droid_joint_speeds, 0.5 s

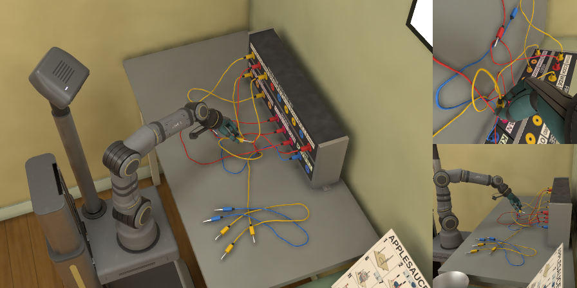R joints -41 -7 -12 113 -33 37 -31, 471 123 104, 47 -57 -67, 52 79 -31, 3, tips 13 29 105, 13 50 106, 5 38 52. Torso joints 390. Base. Camera 3 -1035 1580, 20 61 -77, 94 -34 -2

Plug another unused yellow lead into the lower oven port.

[0.02, 0.57, 0.06, -0.59, 0.80, -0.06, -1.22, 1.00, 0.000, 0.000, 0.000, 0.000, 0.000, 0.000, 0.000, 0.000, 0.000, 0.000, 0.000, 0.000, 0.000]
